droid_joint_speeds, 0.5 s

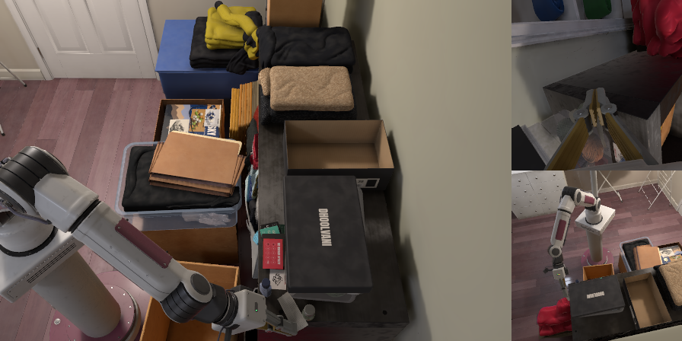R joints 79 40 81 50 27 20, 263 -727 995, 46 -53 -71, -47 53 -71, 1. Camera 15 -852 1958, 44 39 -81, 66 -75 0

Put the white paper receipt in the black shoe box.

[0.02, -0.30, 0.23, -0.08, 0.02, 0.10, 1.00]
